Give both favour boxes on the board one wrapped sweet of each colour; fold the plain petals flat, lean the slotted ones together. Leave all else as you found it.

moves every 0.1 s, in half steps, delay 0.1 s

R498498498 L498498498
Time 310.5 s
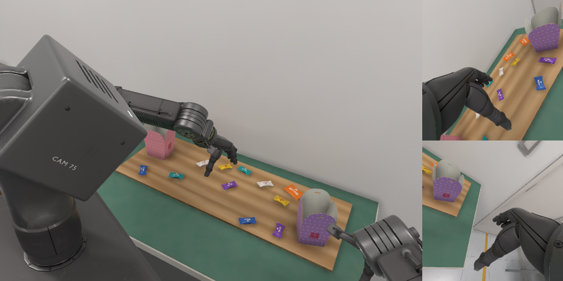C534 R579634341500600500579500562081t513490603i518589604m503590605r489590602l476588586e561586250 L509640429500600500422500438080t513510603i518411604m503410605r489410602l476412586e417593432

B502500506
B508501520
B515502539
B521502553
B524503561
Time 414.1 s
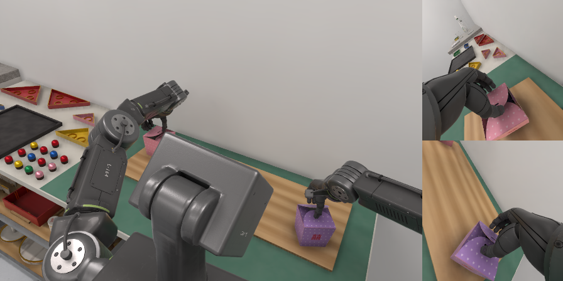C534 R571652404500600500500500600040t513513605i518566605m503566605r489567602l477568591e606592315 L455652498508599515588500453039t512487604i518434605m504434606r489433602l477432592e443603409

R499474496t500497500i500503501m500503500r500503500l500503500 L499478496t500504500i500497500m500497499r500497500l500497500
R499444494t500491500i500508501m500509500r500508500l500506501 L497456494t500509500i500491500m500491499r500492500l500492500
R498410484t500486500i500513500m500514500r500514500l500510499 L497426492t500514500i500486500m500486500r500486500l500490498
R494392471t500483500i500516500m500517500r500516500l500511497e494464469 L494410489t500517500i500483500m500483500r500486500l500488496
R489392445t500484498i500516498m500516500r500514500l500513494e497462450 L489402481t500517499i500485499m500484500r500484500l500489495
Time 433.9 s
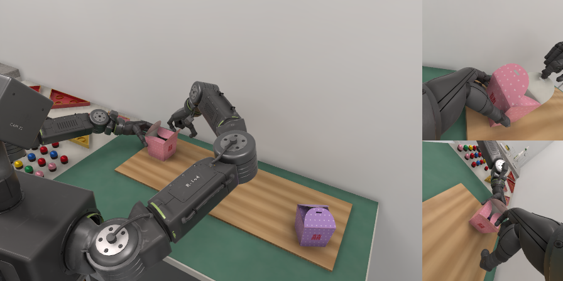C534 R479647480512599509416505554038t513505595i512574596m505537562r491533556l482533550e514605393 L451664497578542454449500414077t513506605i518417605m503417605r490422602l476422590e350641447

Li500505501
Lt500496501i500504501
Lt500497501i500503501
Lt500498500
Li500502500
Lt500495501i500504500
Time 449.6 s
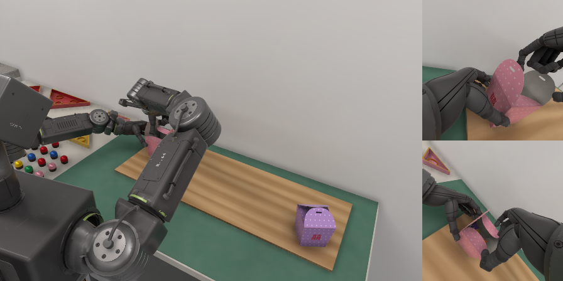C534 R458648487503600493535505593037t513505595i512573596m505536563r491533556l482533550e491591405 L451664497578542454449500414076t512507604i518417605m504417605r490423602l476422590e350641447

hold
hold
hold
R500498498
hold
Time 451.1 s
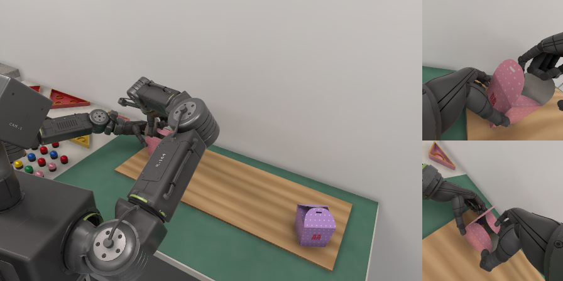C534 R457651485501599487536512593037t513505595i512573596m505536563r491533556l482533550e490592406 L451664497578542454449500414076t512507604i518417605m504417605r490423602l476422590e350641447

R505554507
R502550502
R502542498
R501526496
R499512496
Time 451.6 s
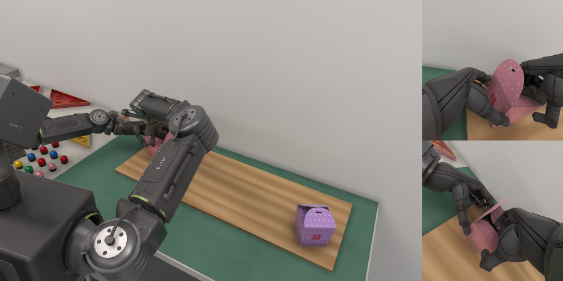C534 R457662487501599487536512592037t513505595i512573596m505536563r491533556l482533550e490599408 L451664497578542454449500414076t512507604i518417605m504417605r490423602l476422590e350641447

R492500485e496494501
R485496476e497486496
R484492472
R489488479
R496486488
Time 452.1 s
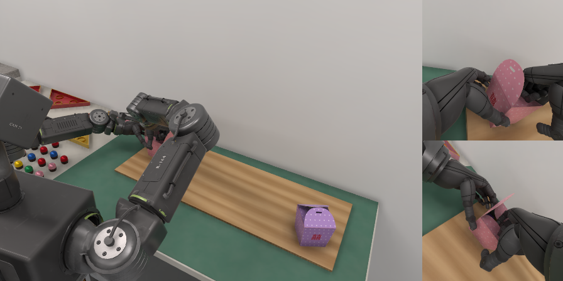C534 R455661483501599487536512593037t513505595i512573596m505536563r491533556l482533550e491596407 L451664497578542454449500414076t512507604i518417605m504417605r490423602l476422590e350641447

R499482496
R500480498
R500478498
R500478498
R499478496
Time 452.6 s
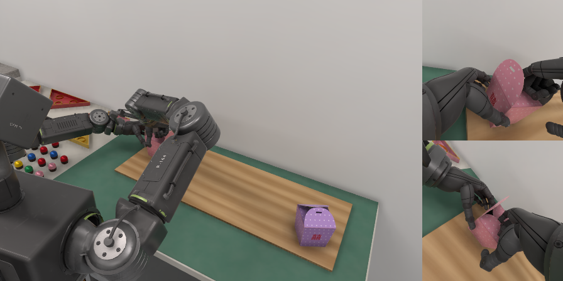C534 R455658483501599487536512592037t513505595i512573596m505536563r491533556l482533550e491595407 L451664497578542454449500414076t512507604i518417605m504417605r490423602l476422590e350641447

R499480494
R497480492
R497482492
R497486494
R497488494
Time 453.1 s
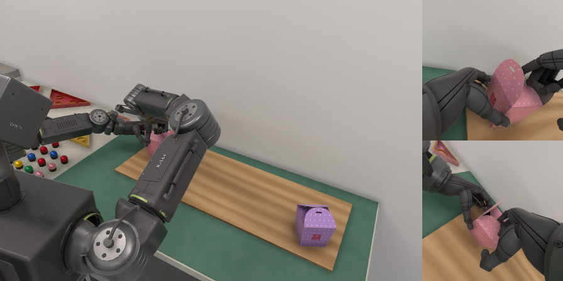C534 R454654482501599487536512592037t513505595i512573596m505536563r491533556l482533550e491593406 L451664497578542454449500414076t512507604i518417605m504417605r490423602l476422590e350641447

R499490494
hold
R499496496
hold
hold
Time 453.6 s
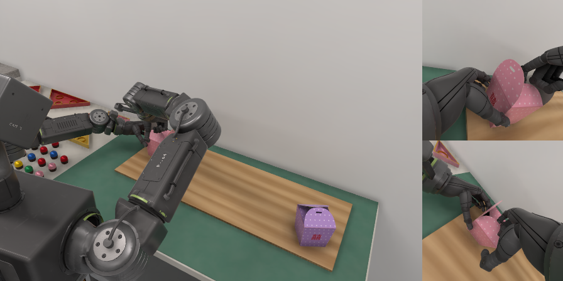C534 R454653482501599487536512592037t513505595i512573596m505536563r491533556l482533550e491592405 L451664497578542454449500414076t512507604i518417605m504417605r490423602l476422590e350641447

hold
R502494502
R507490507
R510486513
R512486515
R512478511
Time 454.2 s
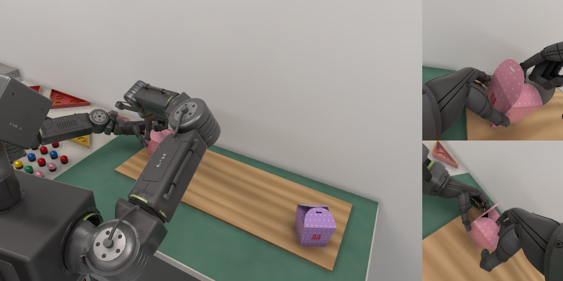C534 R455651483501599487536512592037t513505595i512573596m505536563r491533556l482533550e491592406 L451664497578542454449500414076t512507604i518417605m504417605r490423602l476422590e350641447

R510470503
R506472497
R503484495
R502494498
hold
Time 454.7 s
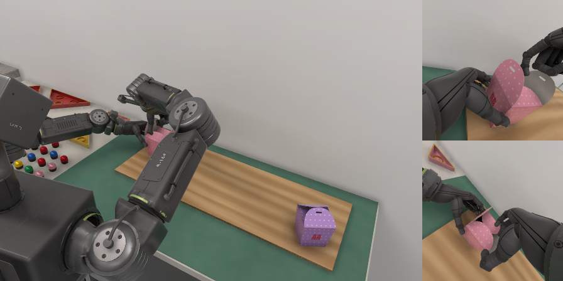C534 R457647484500599487536512592037t513505595i512573596m505536563r491533556l482533550e491591405 L451664497578542454449500414076t512507604i518417605m504417605r490423602l476422590e350641447

hold
hold
hold
hold
hold
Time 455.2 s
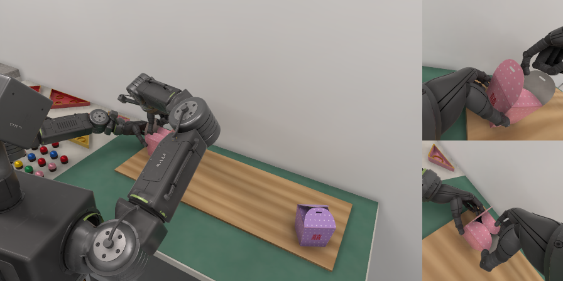C534 R457647485501599487536512592037t513505595i512573596m505536563r491533556l482533550e491592405 L451664497578542454449500414076t512507604i518417605m504417605r490423602l476422590e350641447

hold
hold
hold
hold
hold
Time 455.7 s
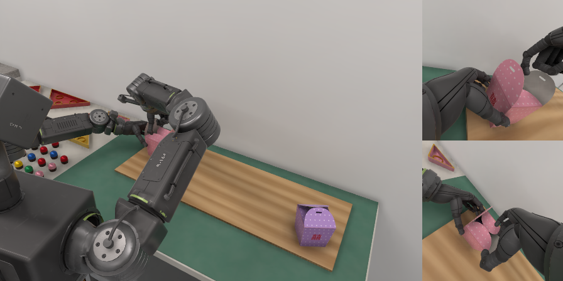C534 R457647485501599487536512592037t513505595i512573596m505536563r491533556l482533550e491592405 L451664497578542454449500414076t512507604i518417605m504417605r490423602l476422590e350641447

hold
hold
hold
hold
hold
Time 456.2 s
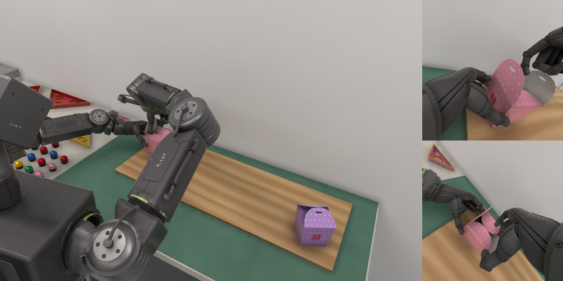C534 R457647485501599487536512592037t513505595i512573596m505536563r491533556l482533550e491592405 L451664497578542454449500414076t512507604i518417605m504417605r490423602l476422590e350641447

R505500503506496497500
R512502513511492494500e500500500
R519504524519486489500e504500497
R524502529522484487500
R527504535526480486500
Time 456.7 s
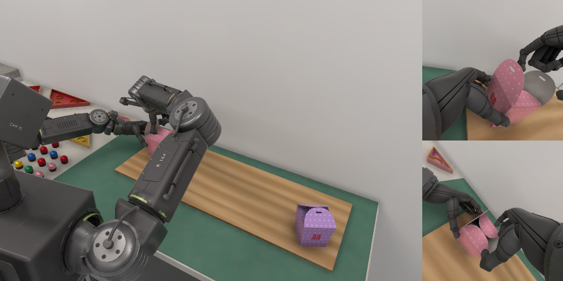C534 R459647489506600496530502595037t513505595i512573596m505536563r491533556l482533550e491591405 L451664497578542454449500414076t512507604i518417605m504417605r490423602l476422590e350641447

R529508534528480486500
R529514534529478488500
R524520529527480488500
R519524522521484491500
R512530515515490494500
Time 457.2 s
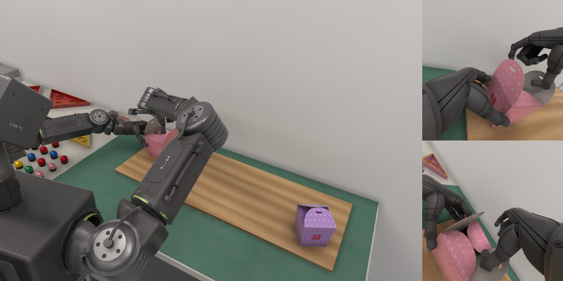C534 R465651497515598517515481597037t513505595i512573596m505536563r491533556l482533550e496594404 L451664497578542454449500414076t512507604i518417605m504417605r490423602l476422590e350641447

R507536507
R504544501e499522510
R504542497
R501536496
R499524496
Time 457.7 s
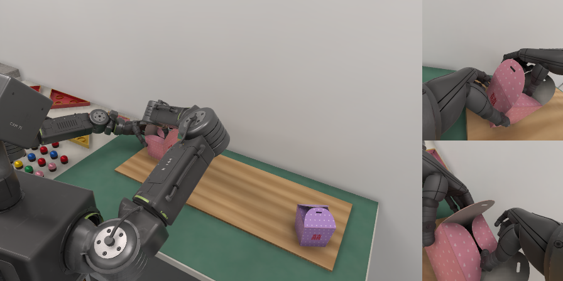C534 R467659498515597520513478597037t513505595i512573596m505536563r491533556l482533550e496598405 L451664497578542454449500414076t512507604i518417605m504417605r490423602l476422590e350641447

R500512498
R502504502
R505498503
R507494507
R509492509t499500500
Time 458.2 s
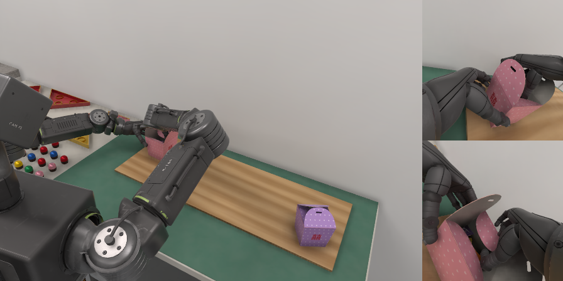C534 R467661498515597520513478597037t513505595i512573596m505536563r491533556l482533550e496599406 L451664497578542454449500414076t513507604i518417605m504417605r490423602l476422590e350641447

R505486507
R500482502t498499500
R495478497
R493476495t499500500
R492476497t501500500
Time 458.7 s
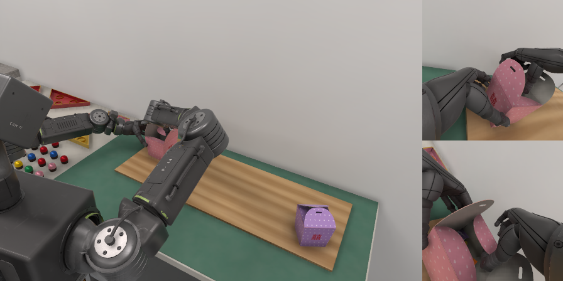C534 R467658500515597520513478597038t512505595i512573596m505536563r491533556l482533550e496599406 L451664497578542454449500414076t512507604i518417605m504417605r490423602l476422590e350641447

R492476501
R494480503
R498482502
hold
R502492500
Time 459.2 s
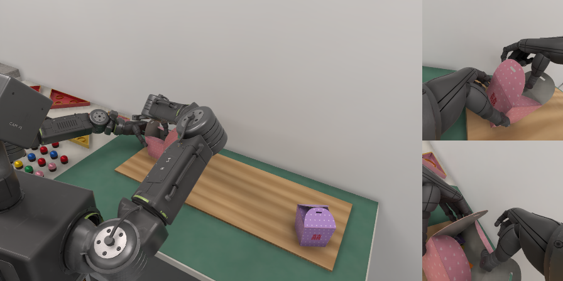C534 R466654500515597520513478597038t513505595i512573596m505536563r491533556l482533550e495597406 L451664497578542454449500414076t512507604i518417605m504417605r490423602l476422590e350641447

hold
hold
hold
R500494500500498500500
R501490504e492496501
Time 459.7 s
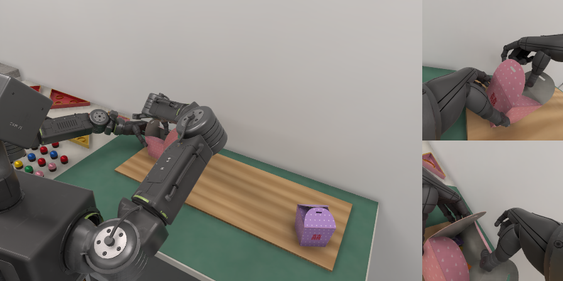C534 R466653501515597520513478597038t513505595i512573596m505536563r491533556l482533550e495597405 L451664497578542454449500414076t512507604i518417605m504417605r490423602l476422590e350641447

R501484508
R499484510
R501486510
R501490508
R503492506
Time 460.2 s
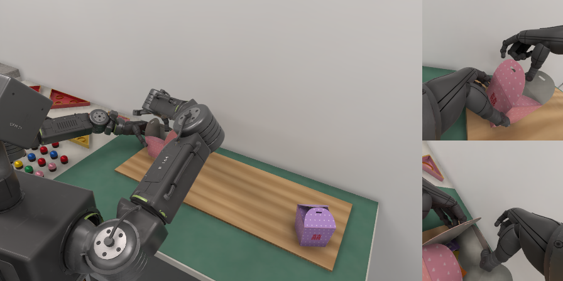C534 R467650503515597520512478597038t513505595i512573596m505536563r491533556l482533550e493596406 L451664497578542454449500414076t512507604i518417605m504417605r490423602l476422590e350641447

hold
hold
hold
hold
R500498498
hold
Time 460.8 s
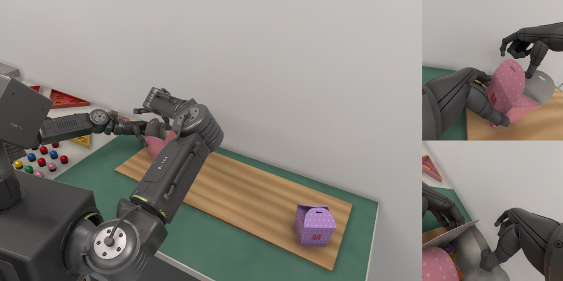C534 R467650504515597520512478597038t513505595i512573596m505536563r491533556l482533550e493596406 L451664497578542454449500414076t512507604i518417605m504417605r490423602l476422590e350641447

hold
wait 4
R499492494
R497484490
R492478487
R490478483
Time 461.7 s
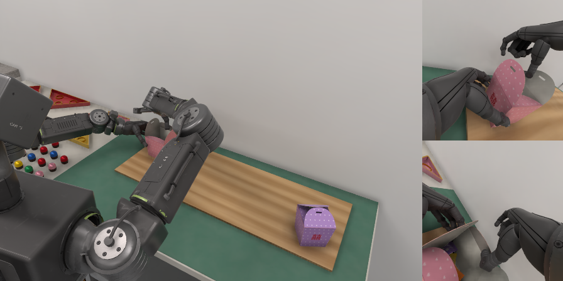C534 R466649503515597520512478597038t513505595i512573596m505536563r491533556l482533550e493596406 L451664497578542454449500414076t512507604i518417605m504417605r490423602l476422590e350641447

R487484480494504503500
R486488474489508506500
R483492466483512506500
R478492459479516509500
R478496455475518509500
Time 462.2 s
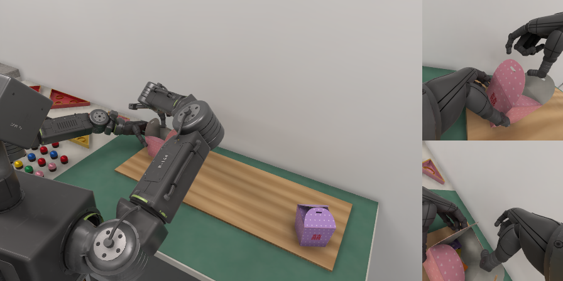C534 R464646499513598515516483597038t513505595i512573596m505536563r491533556l482533550e493593405 L451664497578542454449500414076t512507604i518417605m504417605r490423602l476422590e350641447

R478498455473520512500e484490502
R478504455474518514500e484492504
R480508456476518513500
R480510460479516511500
R483510466483512508500
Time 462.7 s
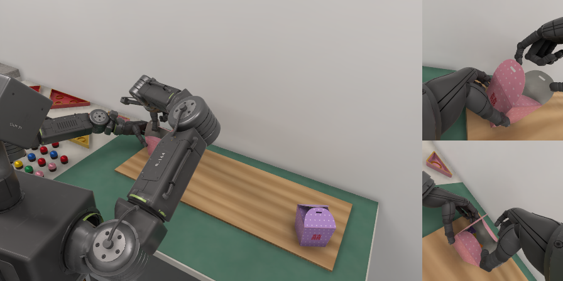C534 R458647488504600493531505595038t513505595i512573596m505536563r491533556l482533550e490591405 L451664497578542454449500414076t512507604i518417605m504417605r490423602l476422590e350641447

R491508477489508506500
R496504488
hold
hold
hold
